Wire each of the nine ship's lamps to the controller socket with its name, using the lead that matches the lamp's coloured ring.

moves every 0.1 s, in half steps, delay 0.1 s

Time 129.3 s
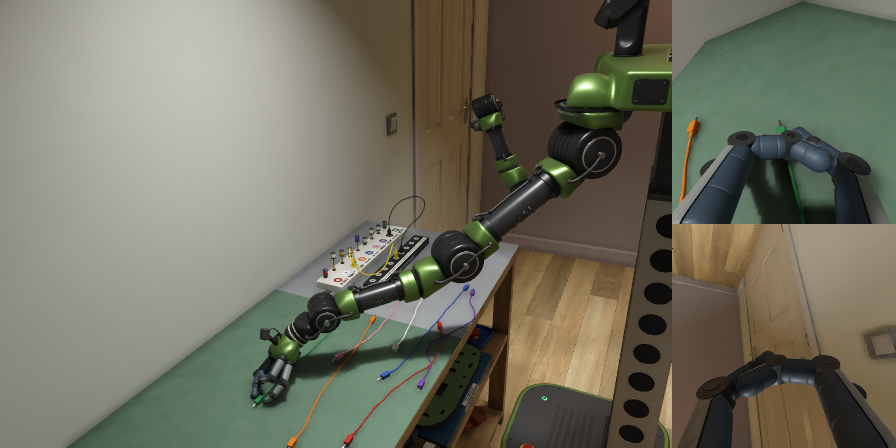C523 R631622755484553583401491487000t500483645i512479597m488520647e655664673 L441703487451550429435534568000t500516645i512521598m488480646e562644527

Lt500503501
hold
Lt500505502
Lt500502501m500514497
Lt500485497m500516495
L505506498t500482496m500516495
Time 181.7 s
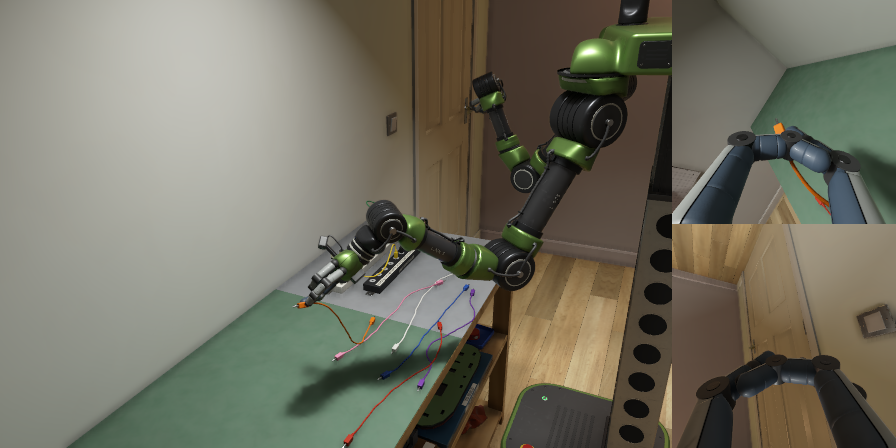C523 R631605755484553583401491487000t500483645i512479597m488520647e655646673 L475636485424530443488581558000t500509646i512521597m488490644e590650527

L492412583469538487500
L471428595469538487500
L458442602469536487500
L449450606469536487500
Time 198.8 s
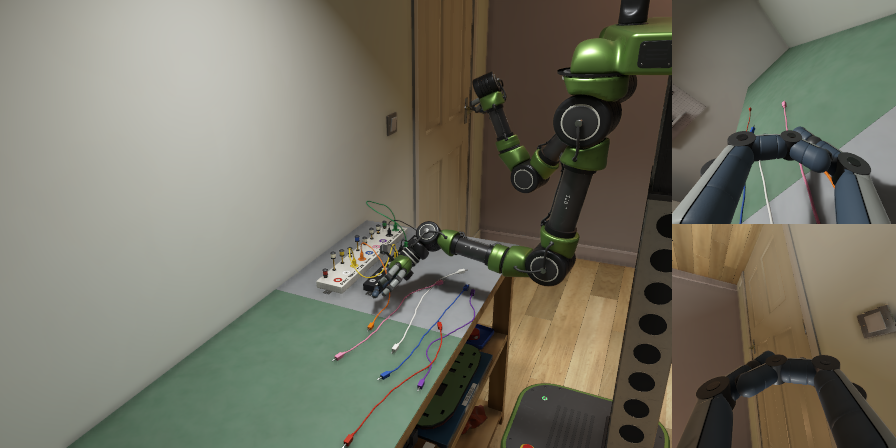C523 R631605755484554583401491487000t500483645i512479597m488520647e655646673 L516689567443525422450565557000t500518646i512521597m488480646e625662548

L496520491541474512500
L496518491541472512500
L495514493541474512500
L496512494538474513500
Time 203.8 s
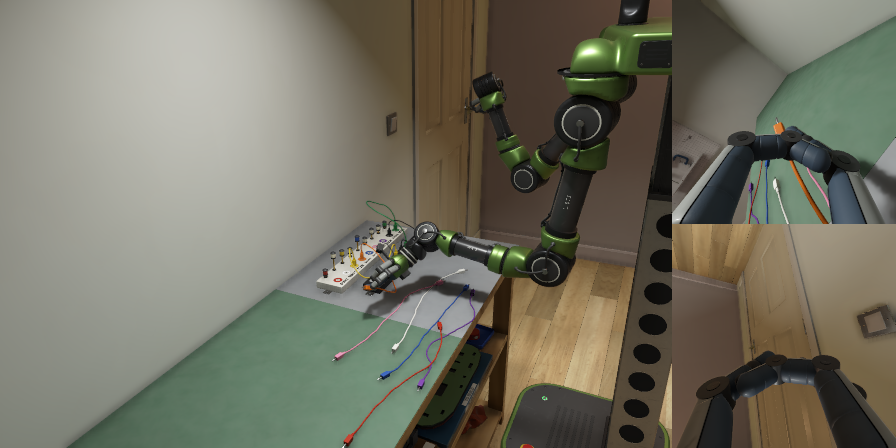C523 R631605755484554583401491487000t500483645i512479597m488520647e655646673 L510680566427505432469587540000t500509646i512521597m488489644e627662546

L505464521460526487500
L506466519460526487500
L506466519460526487500
L506466519460526487500
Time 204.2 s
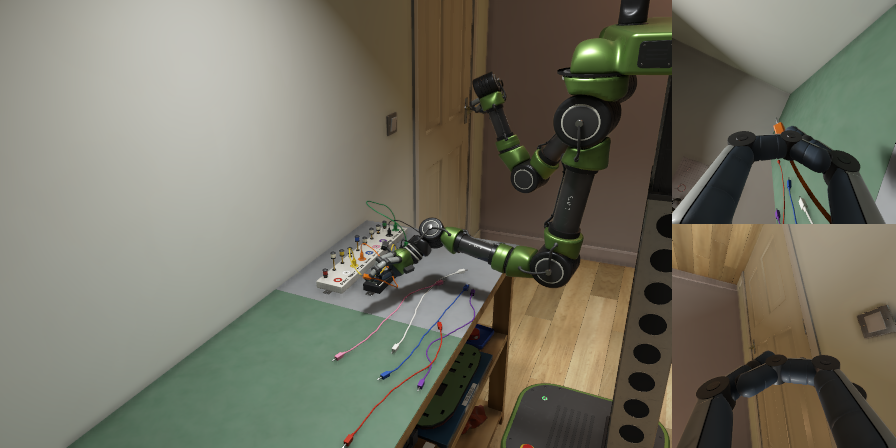C523 R631605755484553583401491487000t500483645i512479597m488520647e655646673 L511674570417497444481596522000t500509646i512521597m488489644e629663545

L507466521460526487500
L506470523461524485500
L506474528461524485500
L507478530461524485500
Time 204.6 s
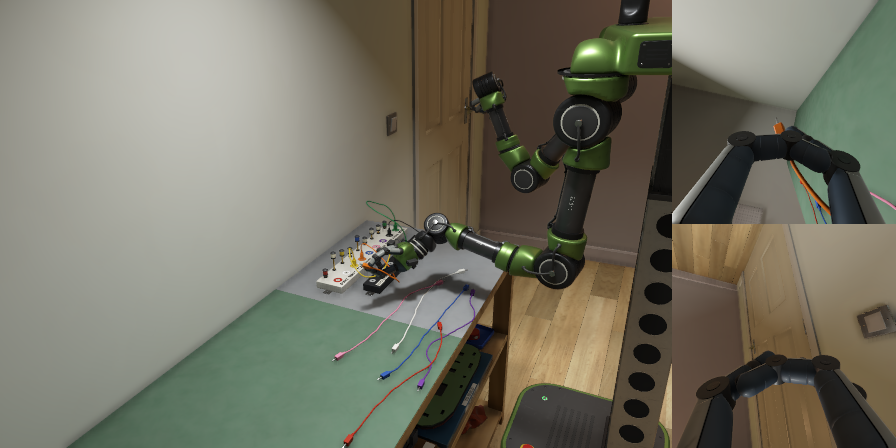C523 R631605755484553583401491487000t500483645i512479597m488520647e655646673 L511669575410493458491600502000t500509646i512521597m488489644e630663544

L508482533461526485500
L507486535461526485500
L506490537461526485500
L506490537461524485500
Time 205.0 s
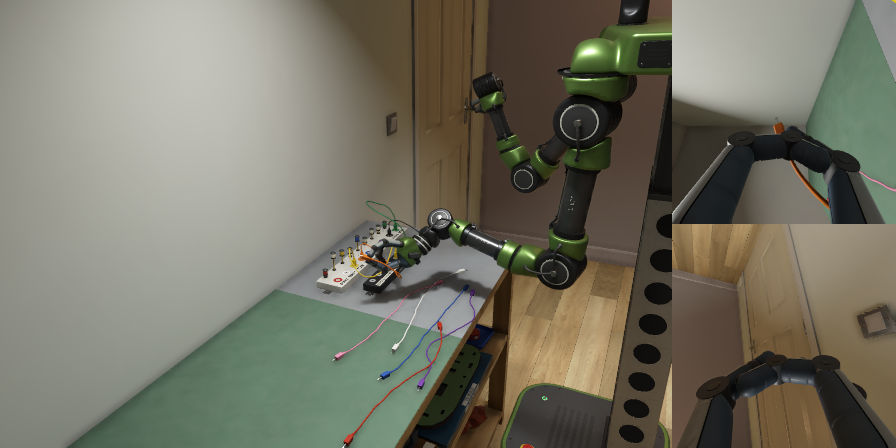C523 R631605755484553583401491487000t500483645i512479597m488520647e655646673 L512667581404493473499598480000t500509646i512521597m488489644e631663543

L506490537459524484500
L506490537459524484500
L507490539460524482500
L508490538462524483500
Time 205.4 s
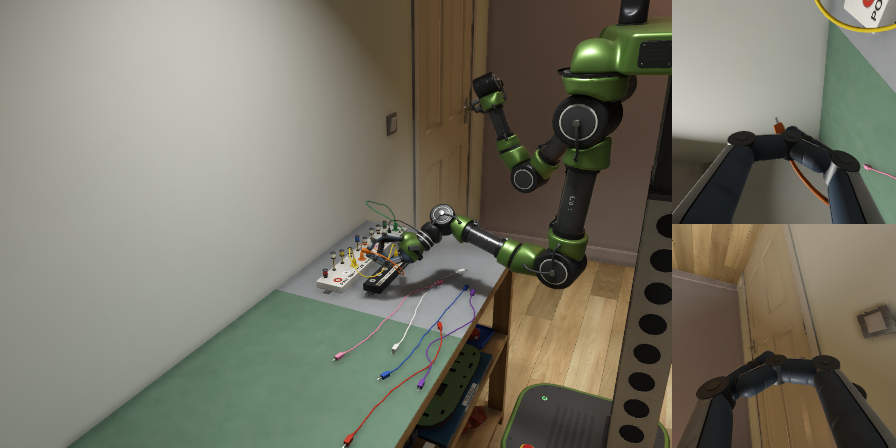C523 R631605755484554583401491487000t500483645i512479597m488520647e655646673 L513665589401499490504589455000t500509646i512521597m488489644e631663544

L506488537462524483500
L506490537462524483500
L505490538461524480500
L505490538461524480500
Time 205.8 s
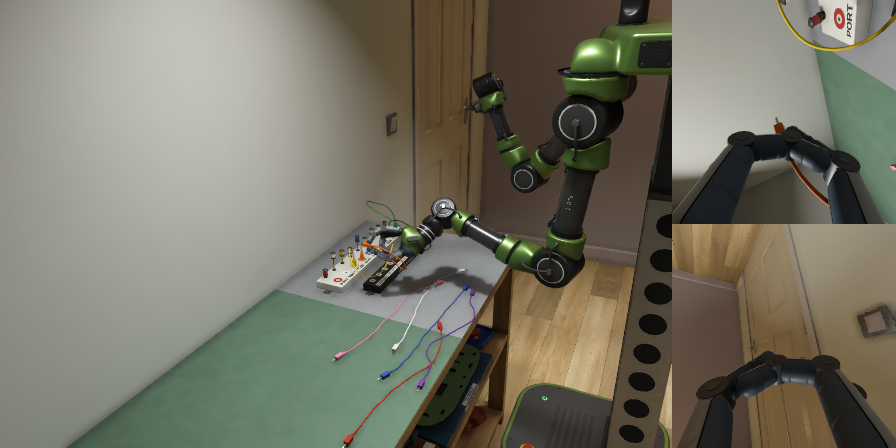C523 R631605755484553583401491487000t500483645i512479597m488520647e655646673 L514664594400507501505578438000t500509646i512521597m488489644e630663545

L505488538461524480500
L507488539461524480500
L507488539461524480500
L507488539461524480500
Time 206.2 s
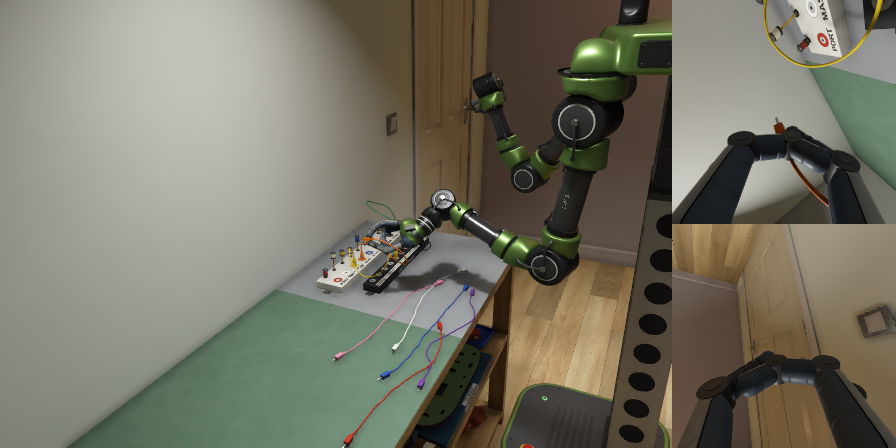C523 R631605755484554583401491487000t500483645i512479597m488520647e655646673 L515663601403520512503562421000t500509646i512521597m488489644e627662549

L505488538461524480500
L505490538461524480500
L505492538461524480500
L504502536462522479500
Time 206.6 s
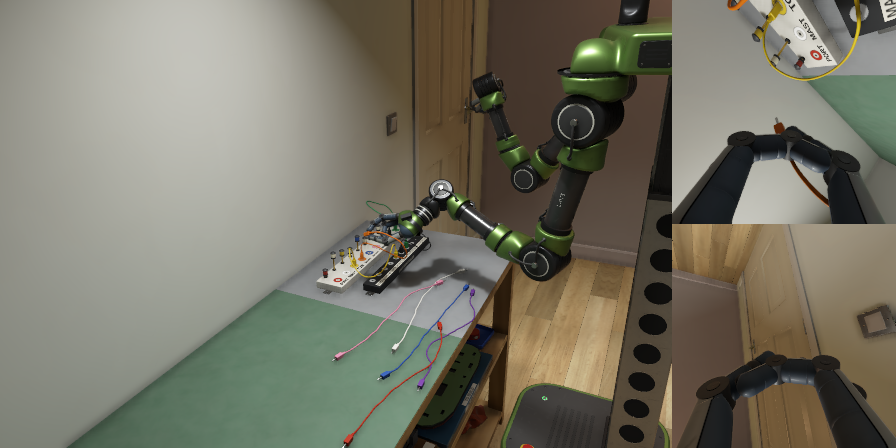C523 R631605755484554583401491487000t500483645i512479597m488520647e655646673 L516662608408534519497542409000t500509646i512521597m488489644e623661553

L503510530462522479500
L502522519462522479500
L502532510462522479500
L501538503462522479500
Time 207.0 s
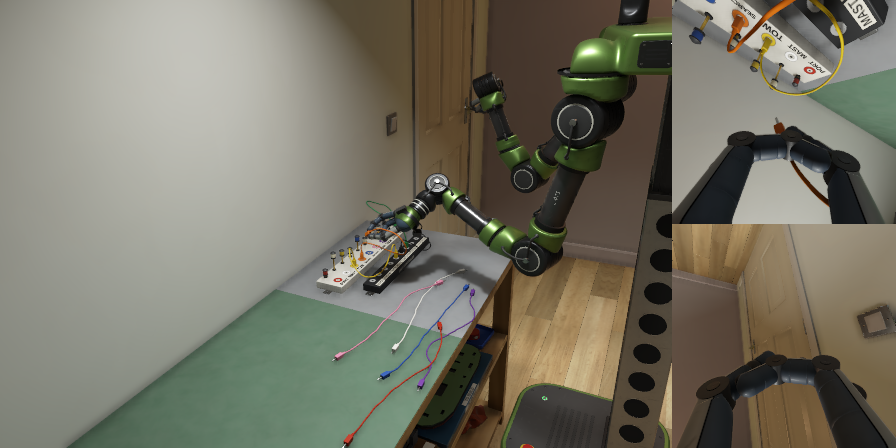C523 R631605755484554583401491487000t500483645i512479597m488520647e655646673 L516666613417551520488520403000t500509646i512521597m488489644e620660557

L500540500462522479500
L499540497462522477500
L499540497462522477500
L499540497462522477500
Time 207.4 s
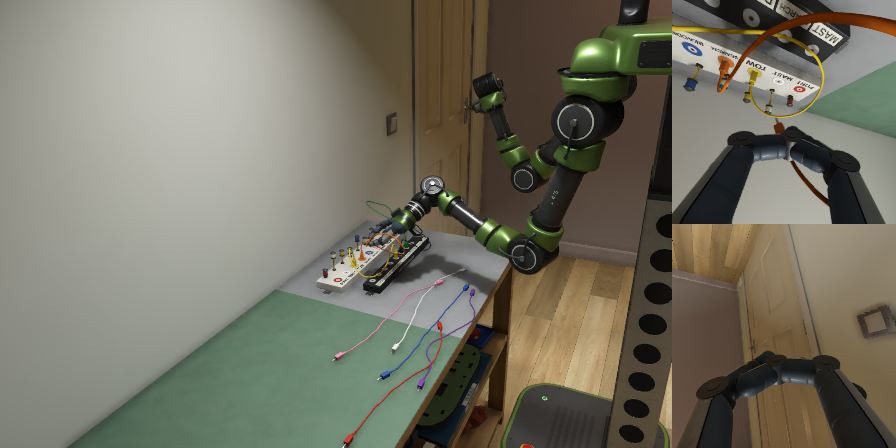C523 R631605755484554583401491487000t500483645i512479597m488520647e655646673 L516672613425564518479503402000t500509646i512521597m488489644e618659559

L500540500462522477500
L500540500462520477500
L500542500463520475500
L498540499463520475500
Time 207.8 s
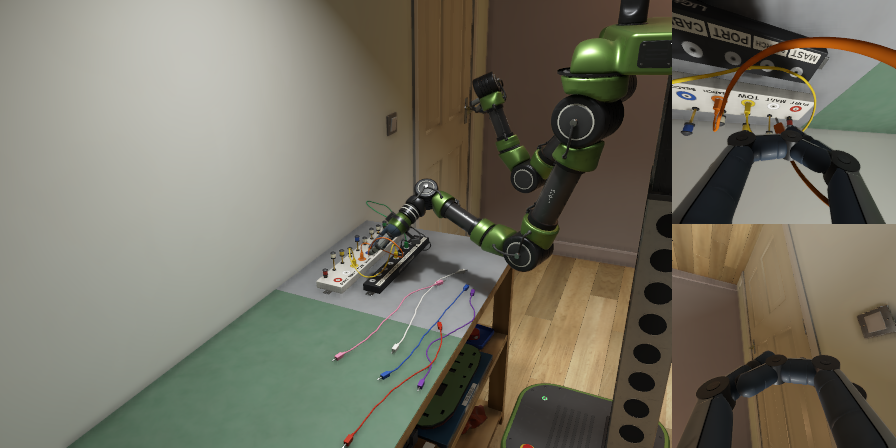C523 R631605755484554583401491487000t500483645i512479597m488520647e655646673 L516679613437577511466486407000t500509646i512521597m488489644e615658561

L500540500463520475500
L510544503468518479500
L519546507473514482500
L520536505483510489500
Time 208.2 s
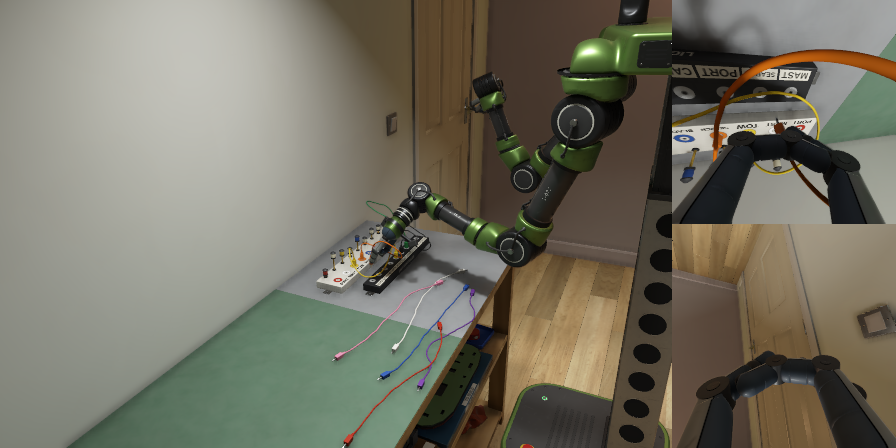C523 R631605755484554583401491487000t500483645i512479597m488520647e655646673 L517687613448585501454473415000t500509646i512521597m488489644e613657564

hold
hold
hold
hold
L516500504
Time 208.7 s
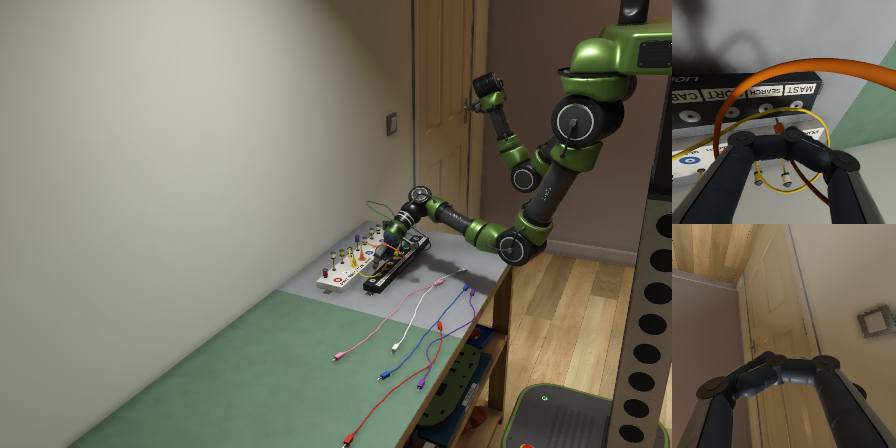C523 R631605755484554583401491487000t500483645i512479597m488520647e655646673 L519690614450586499452471417000t500509646i512521597m488489644e613657565

L528502507
L528502507
hold
hold
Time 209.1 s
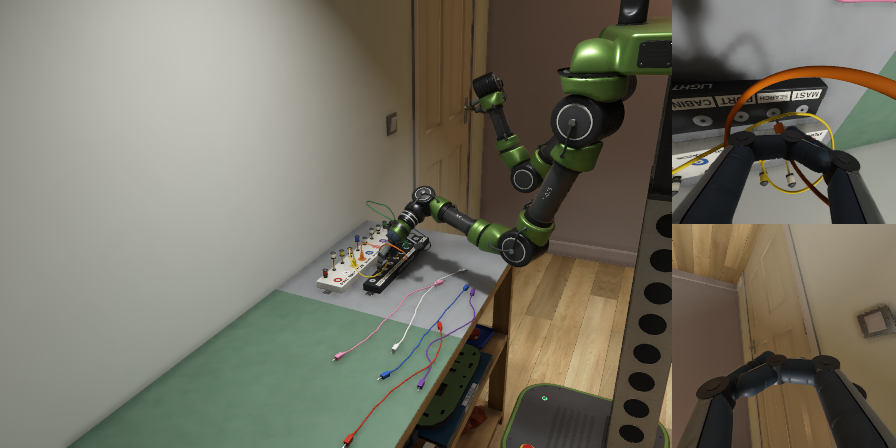C523 R631605755484554583401491487000t500483645i512479597m488520647e655646673 L522690615450586499452471417000t500509646i512521597m488489644e614657564

hold
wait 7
L503504499498500504500
L504508500499500506500
L503510499499500506500
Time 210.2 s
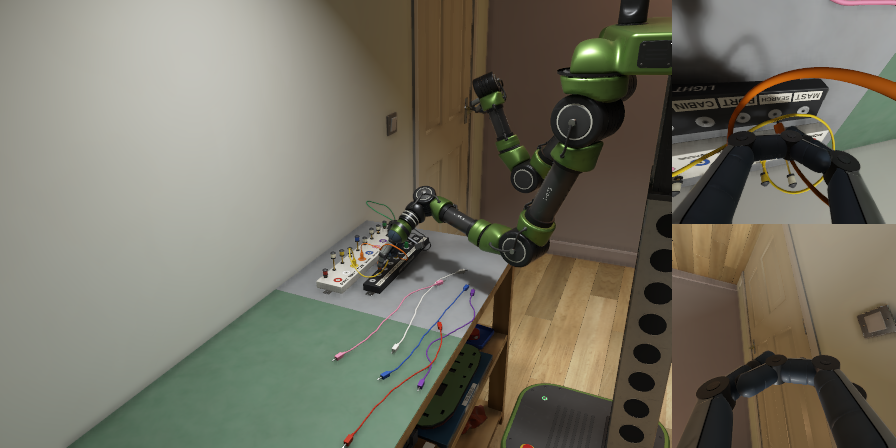C523 R631605755484554583401491487000t500483645i512479597m488520647e655646673 L523691615449586499452470417000t500509646i512521597m488489644e615657564

L497510501
L495508502
L495508502
L498508499
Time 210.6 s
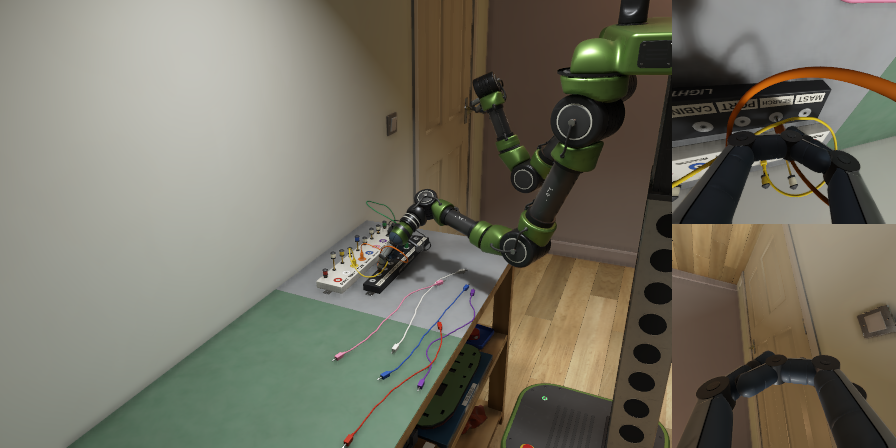C523 R631605755484554583401491487000t500483645i512479597m488520647e655646673 L522692616447585499453469417000t500509646i512521597m488489644e615657564

L499508497
L502510496
L502514496
hold
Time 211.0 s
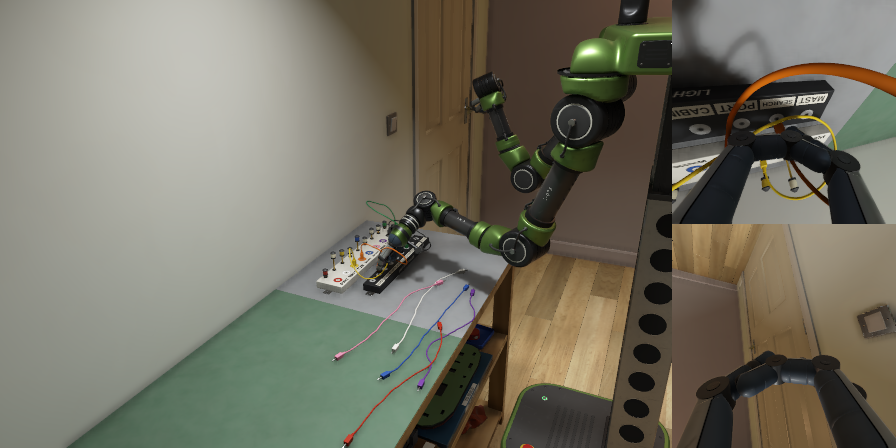C523 R631605755484554583401491487000t500483645i512479597m488520647e655646673 L522694616447585499453469417000t500509646i512521597m488489644e615657564

L501508498
hold
L501504498
hold
hold
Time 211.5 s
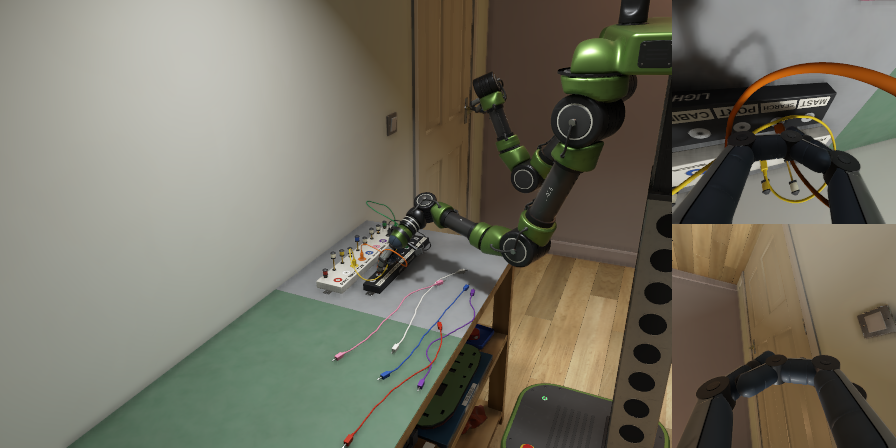C523 R631605755484554583401491487000t500483645i512479597m488520647e655646673 L522695616447585499453469417000t500509646i512521597m488490644e615657564

L501508498
L501512498
L501516498
L501518498
L501522498
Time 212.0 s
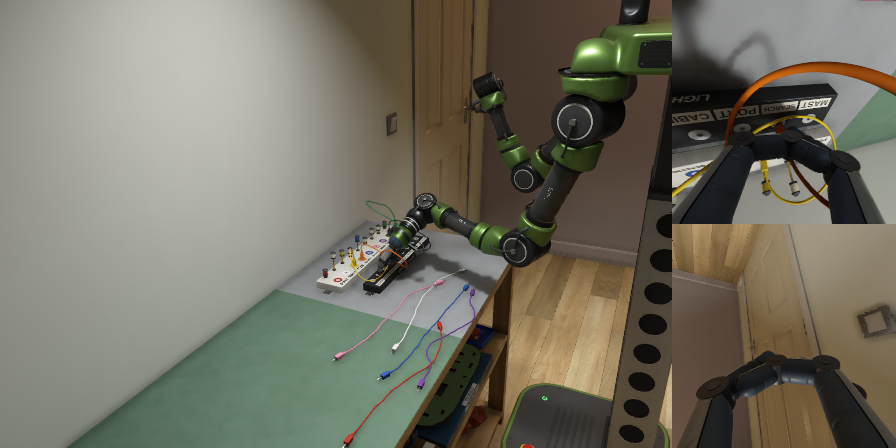C523 R632605755484553583401491487000t500483645i512479597m488520647e655646673 L522695616447585499453469417000t500509646i512521597m488490644e615657564

L499522497
L499522497
L500524496
hold
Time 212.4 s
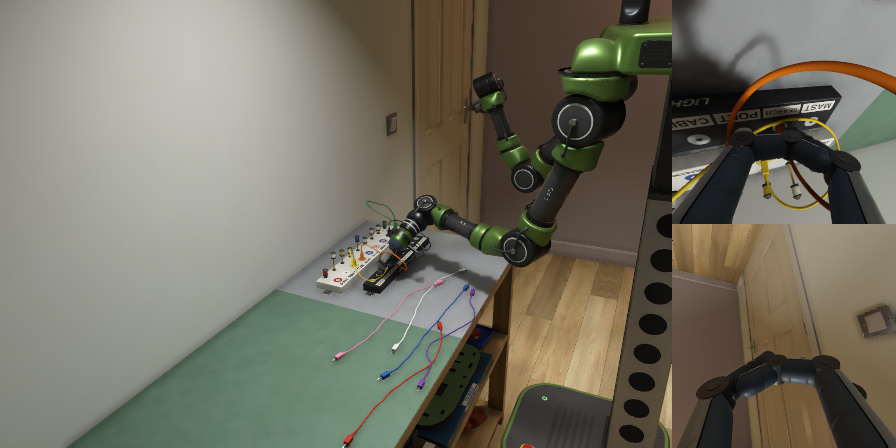C523 R632605755484553583401490487000t500483645i512479597m488520647e655646673 L522697616446584499453469417000t500510646i512521597m488491643e615657564

L501522494
hold
hold
hold
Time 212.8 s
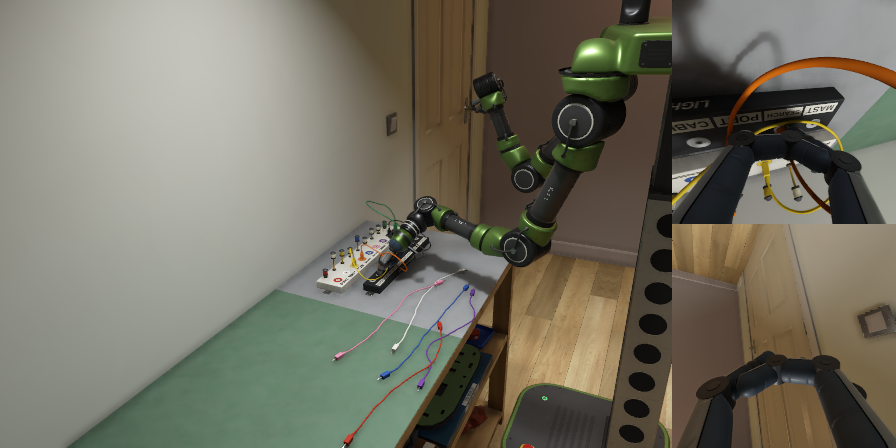C523 R632605755484554583401491487000t500483645i512479597m488520647e655646673 L522698616446584499453469417000t500511646i512521597m488491643e615657564

L501508494
L501498494
L501494494
L501490494
hold
